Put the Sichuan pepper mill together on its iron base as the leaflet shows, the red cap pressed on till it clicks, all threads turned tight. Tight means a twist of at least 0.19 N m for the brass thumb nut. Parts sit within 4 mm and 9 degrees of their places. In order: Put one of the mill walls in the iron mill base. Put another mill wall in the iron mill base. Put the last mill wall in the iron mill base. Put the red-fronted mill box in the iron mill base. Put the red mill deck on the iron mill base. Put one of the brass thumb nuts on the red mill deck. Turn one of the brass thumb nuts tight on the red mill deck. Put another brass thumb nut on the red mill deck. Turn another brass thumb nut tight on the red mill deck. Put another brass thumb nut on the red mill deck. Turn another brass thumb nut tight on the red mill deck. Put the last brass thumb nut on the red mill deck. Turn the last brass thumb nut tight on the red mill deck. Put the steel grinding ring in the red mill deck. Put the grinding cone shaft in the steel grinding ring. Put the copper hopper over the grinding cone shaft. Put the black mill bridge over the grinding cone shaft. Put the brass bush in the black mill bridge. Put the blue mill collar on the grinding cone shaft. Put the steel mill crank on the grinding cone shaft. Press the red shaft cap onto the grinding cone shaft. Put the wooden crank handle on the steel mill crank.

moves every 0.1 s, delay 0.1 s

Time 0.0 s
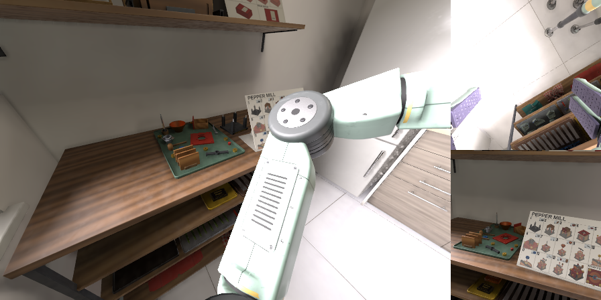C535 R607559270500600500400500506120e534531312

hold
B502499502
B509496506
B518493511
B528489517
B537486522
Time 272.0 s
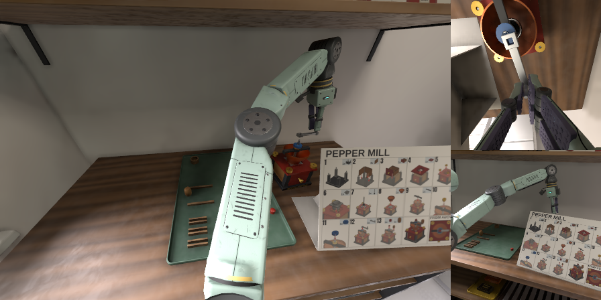C535 R588565385523597499502500600007e517542325

R499500495
R499500495
R499500496500500501500
R499501497
R500503498
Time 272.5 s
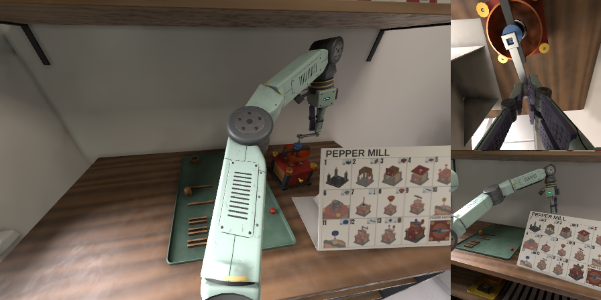C535 R588565382523597500502500600007e514542326

R500504500
R500505501
R500505500
R500505500
R500505500
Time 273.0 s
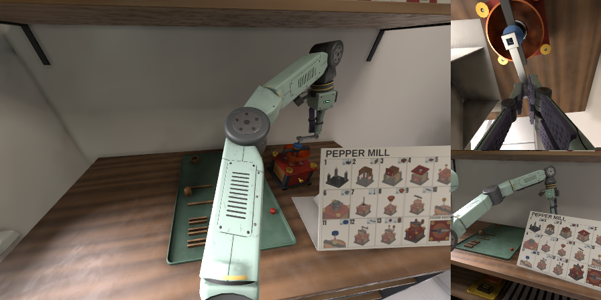C535 R588567382523597500502500600007e512543326

R500505500
R500504500
R500504500
R500505500
R500505500
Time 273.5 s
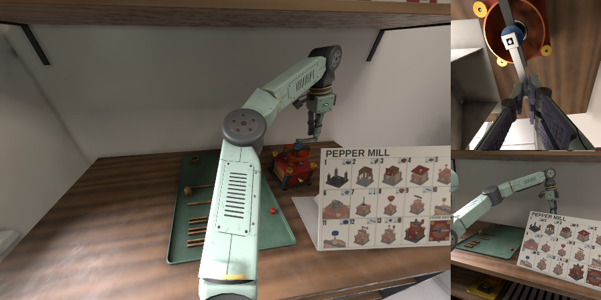C535 R588570382523597499502500600007e511544327

R499504500
R499503500
hold
hold
R500500499
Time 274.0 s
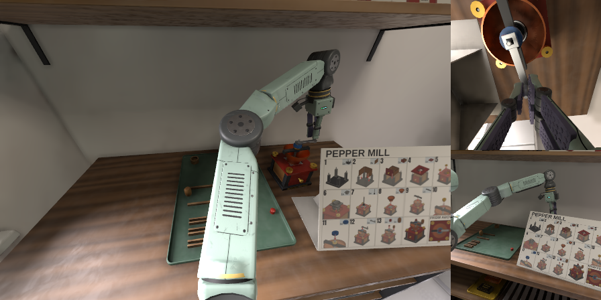C535 R588572382523597500502500600007e509545328

hold
R500500500
R500500500500500500513
hold
hold
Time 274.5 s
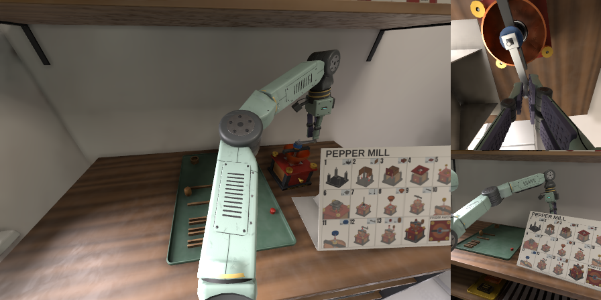C535 R588572382523597500502500600010e509545328

hold
hold
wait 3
R500491500
R498482500500502500512
R490481497500513501500
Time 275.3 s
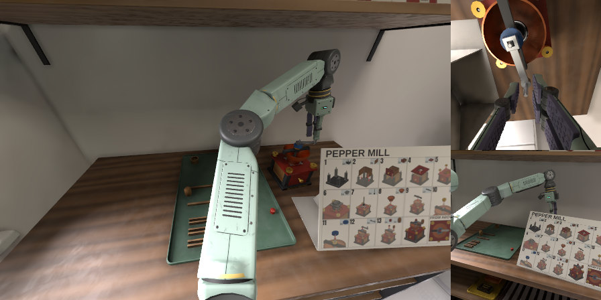C535 R588570382523597499502500600020e510544327

R480486494501525503500
R468496489501536504500
R459503485502542505500
R457506481502544504500
R459507477503545504500
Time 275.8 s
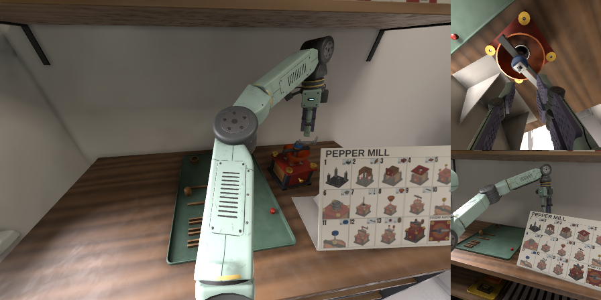C535 R575565377515599492550499586032e504542327

R462511475504545504500
R464516474504545504500
R471524475503544503500
R477531475504545502500
R481534474504546500500e463517496
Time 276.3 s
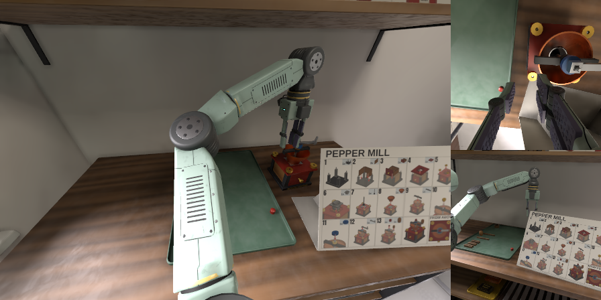C535 R555573364502600493598500520032e482546326

R483535473504545499500e464516494
R485535472504544499500e466517493
R487536471504545498500e466515490
R489536471503546497500e468522492
R491535470502545496500e471521491
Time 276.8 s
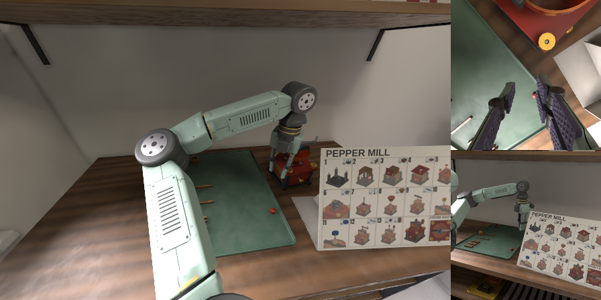C535 R546592349501600502579501439032e462555323

R493536469502546495500e471522489
R494534469501544495500
R496527474500536496500
R497520481500527497500
R498511489500515499500
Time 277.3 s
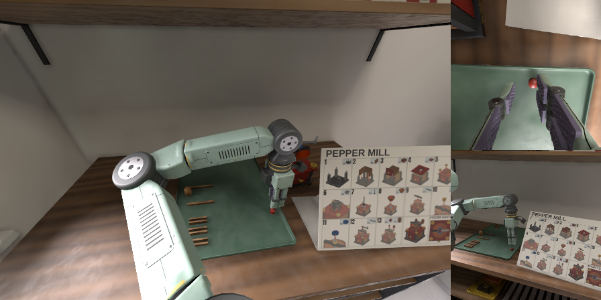C535 R543610334511599502511501401032e449569319

hold
hold
hold
R501507501
R501514501
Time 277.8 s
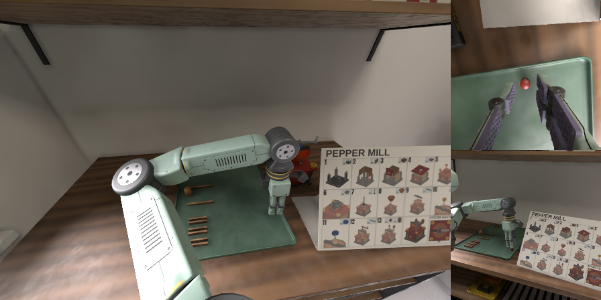C535 R542612331512599500498501400032e448572318

R501516501
R500511501
R500506500
hold
hold
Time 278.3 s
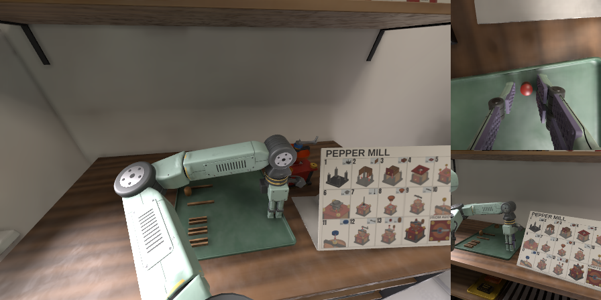C535 R542619331512599500498500400032e447575319

hold
R500500500499500500476
hold
R500500500500500500500
hold
hold
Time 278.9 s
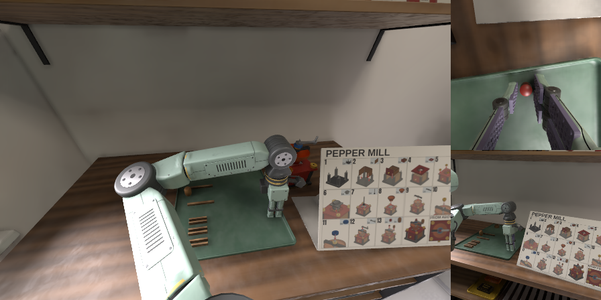C535 R542619331512599500498500400020e447575319

hold
hold
hold
hold
hold
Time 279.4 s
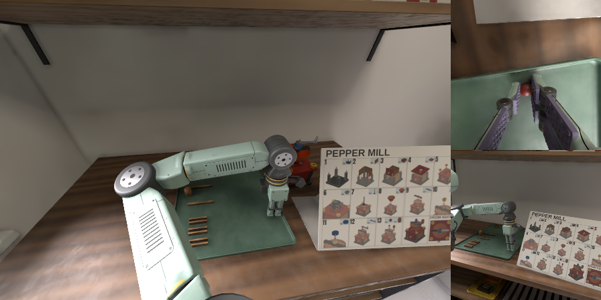C535 R542619331512599500498500400016e447575319

R500493500
R499484502
R498475509
R498470519
R497465532
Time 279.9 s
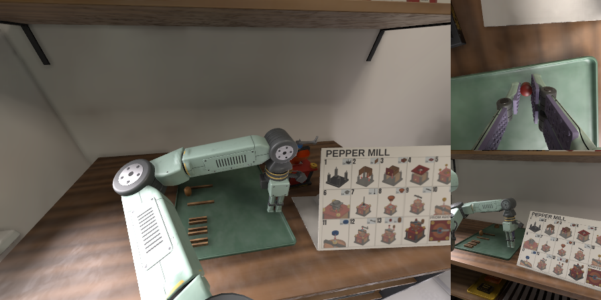C535 R542612333512599500498500400015e448572319

R498463542e511474502
R502462545e516466502
R507460544
R513458541
R519458539
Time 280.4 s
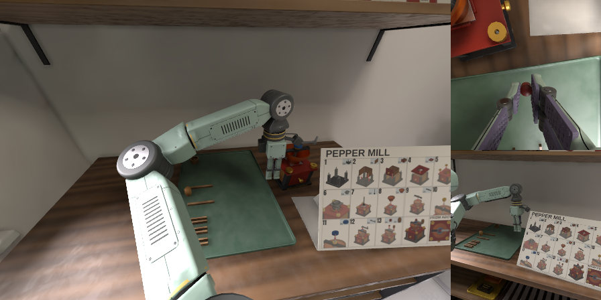C535 R543592354512599499498499400015e456559321

R527460535
R533463531
R537471527
R538478524502500500500
R533488518
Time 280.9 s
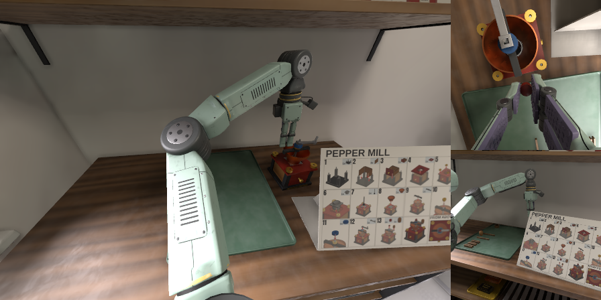C535 R557571372512599499498499400015e482547327

R526495511
R515500505
R505501502
hold
hold
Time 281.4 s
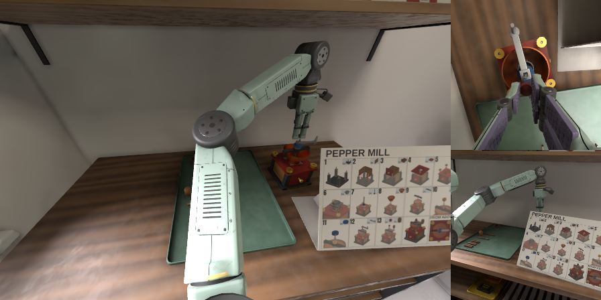C535 R569568377512599500498500400015e496545328

hold
R502500500
R504500500
R505500501
R505500501
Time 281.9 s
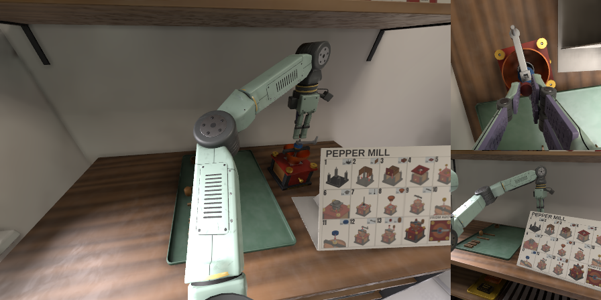C535 R570568377512599500498500400015e496545328

R504500500
R504500500
R504500500
R505500500
R503501500
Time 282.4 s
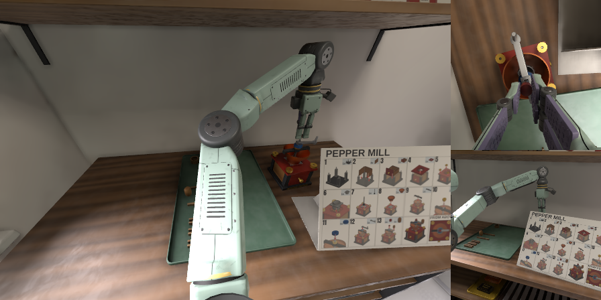C535 R572568378512599500498500400015e499545328

R502503500
R500504500
R500504500
R500505500
R500505500
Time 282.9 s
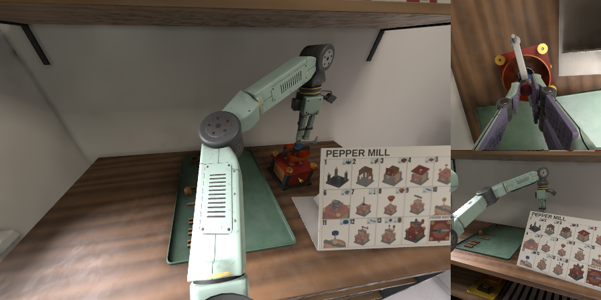C535 R573570378512599500498501400015e499546329

R500505500
R500505500
R500505500
R500505500
R500505500
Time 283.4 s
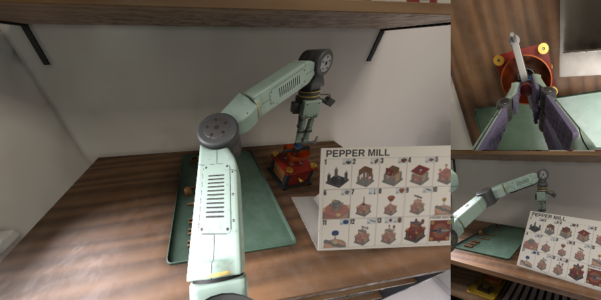C535 R573572378512599500498501400015e498547329

R500506500
R501505501
R501503501
R501501501
R500500501
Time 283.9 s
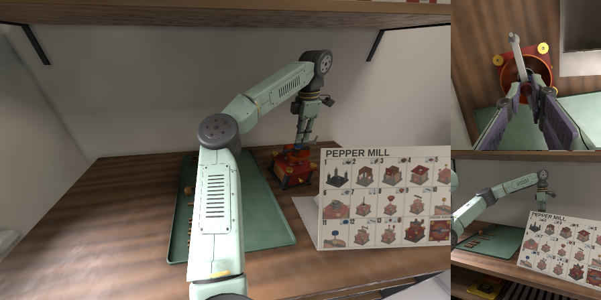C535 R573572378512599500498500400015e498547329

hold
R500499500
hold
hold
R500499500500500500514
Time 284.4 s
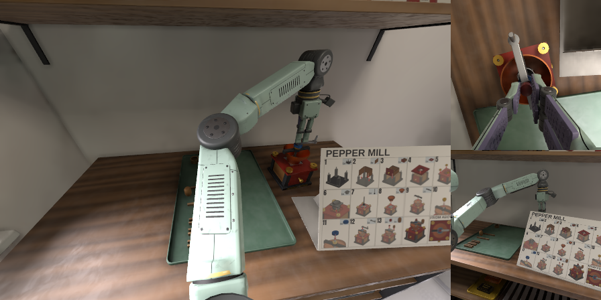C535 R573572378512599500498500400015e498547329

hold
hold
hold
hold
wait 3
R500488500
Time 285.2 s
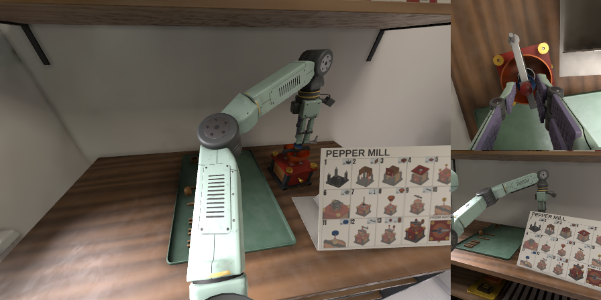C535 R573572378512599500498500400030e498547329

R499477499500499500512
R491479497500497500500
R479490495500494500500
R463504492500490500500
R452515489500487500500
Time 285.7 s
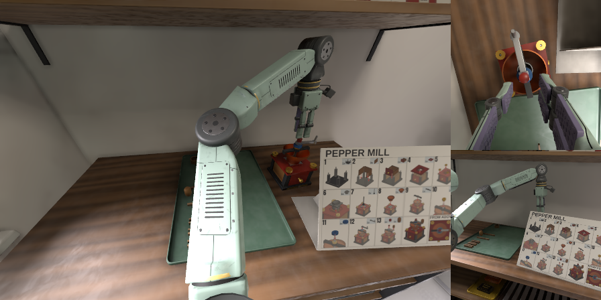C535 R568565376512599501502500400042e496543327

R445521487500485500500
R442524486499484500500
R442524486499484500500
R442524486499484500500
R442524485499484500500
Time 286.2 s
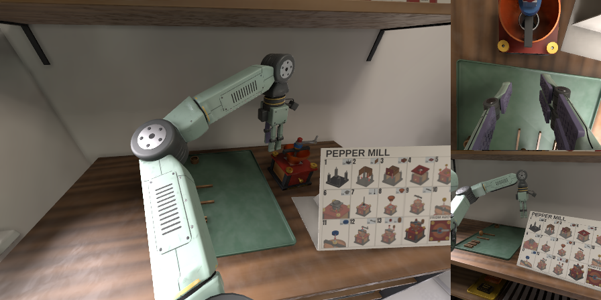C535 R539576370511599505530501405042e463548320

R442524486499484500500
R442524486499484500500
R442524486499484500500
R442524486499484500500e461520463
R442524486499484500500e465519461
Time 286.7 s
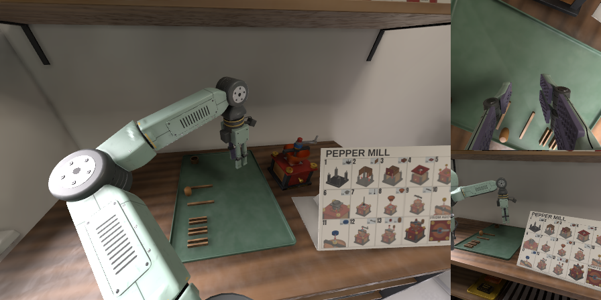C535 R508589362510599508557501418042e436556302

R442524486499485500500e469518459
R442524486499485501500
R445523486499485501500
R449521487500486500500
R459516490500489500500
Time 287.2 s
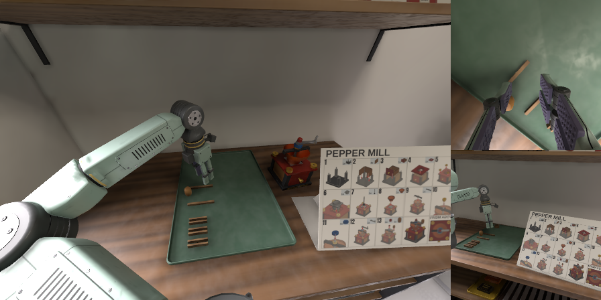C535 R477602354508599510578500438042e419566279

R473511493499492501500
R486506497
R496502499
hold
hold
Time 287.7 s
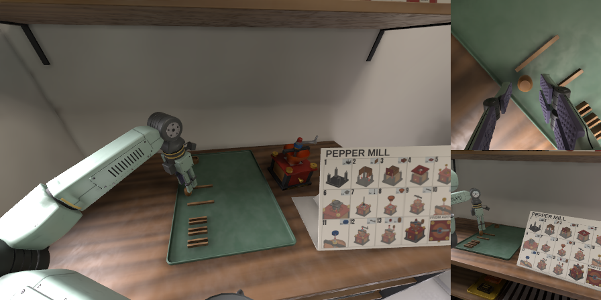C535 R464607351506599510585500448042e415569269

R499507501
R499515501
R499520500
R500520500
R500515500
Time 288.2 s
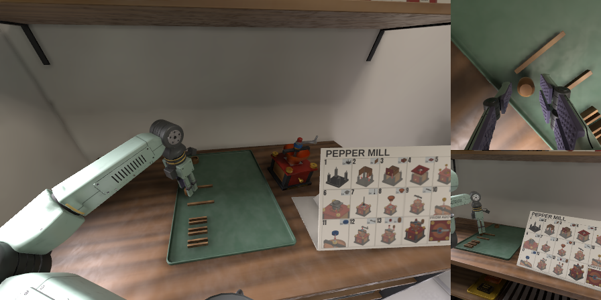C535 R463614351506599510585500448042e415572269

R500511500
R500505500
hold
R500500500
hold
R500500500500500500475
hold
